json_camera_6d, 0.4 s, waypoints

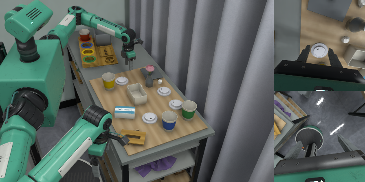R -127 249 997, -2 78 63, -19 61 -77, 110. L -51 -159 1743, 0 77 63, 41 58 -70, 56. Base. Camera 1080, 1 -78 -63
{"right": {"position": [-0.127, 0.249, 0.997], "rotation": [0.982, 0.131, -0.137, -0.189, 0.613, -0.767], "gripper": 0.110}, "left": {"position": [-0.051, -0.159, 1.743], "rotation": [0.911, -0.259, 0.322, 0.413, 0.578, -0.703], "gripper": 0.056}, "base": [0.000, 0.000, 0.000]}

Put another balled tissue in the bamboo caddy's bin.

{"right": {"position": [-0.127, 0.250, 0.997], "rotation": [0.982, 0.132, -0.136, -0.189, 0.613, -0.768], "gripper": 0.110}, "left": {"position": [0.017, -0.085, 1.682], "rotation": [0.788, -0.387, 0.479, 0.616, 0.498, -0.610], "gripper": 0.056}, "base": [0.000, 0.000, 0.000]}
